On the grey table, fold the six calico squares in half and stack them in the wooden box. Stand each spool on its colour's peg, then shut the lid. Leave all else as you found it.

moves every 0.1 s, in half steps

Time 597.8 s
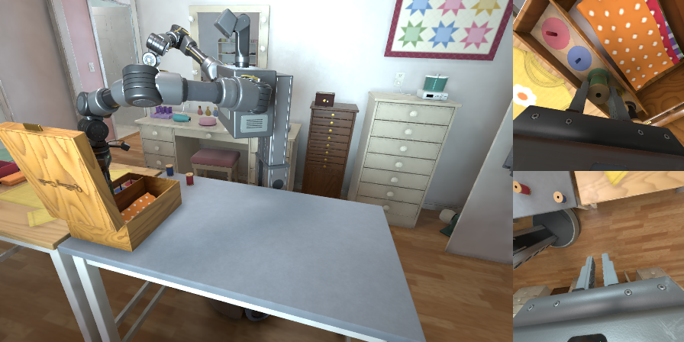C526 R372571591500600499402500521015e392488649 L367621456500600500533500406035e421528437

L502510501
L500510500
L500510500
L500510500
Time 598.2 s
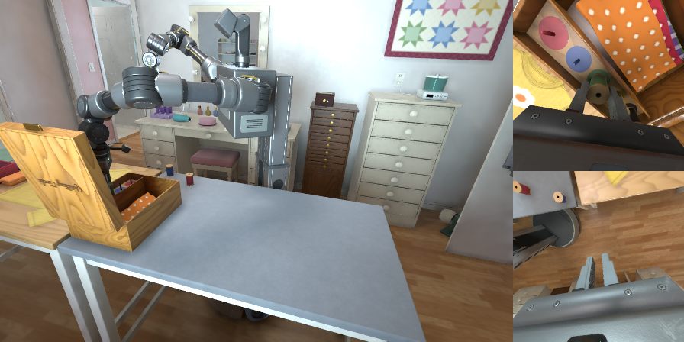C526 R372571591500600499402500521015e392488649 L367623456500600500533500406035e420530437

L502508501
hold
hold
L500500500
hold
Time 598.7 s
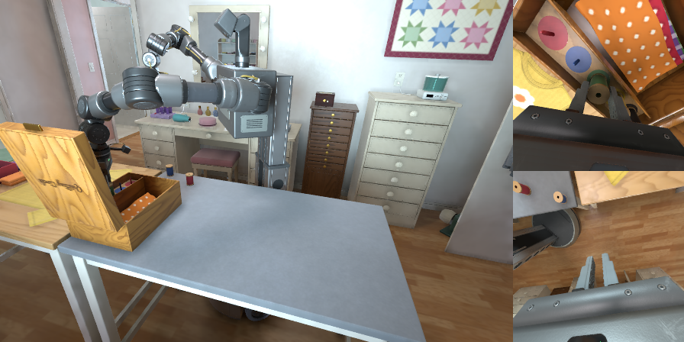C526 R372571591500600499402500521015e392488649 L367624456500600500533500406035e420530437

hold
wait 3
L500500500500500500511
hold
hold
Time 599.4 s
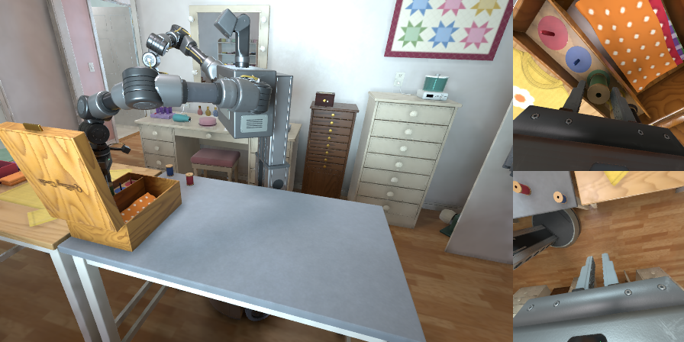C526 R372571591500600499402500521015e392488649 L367624456500600500533500406046e420530437

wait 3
L503492499
L501478498
L500466500
L500464500500498500500
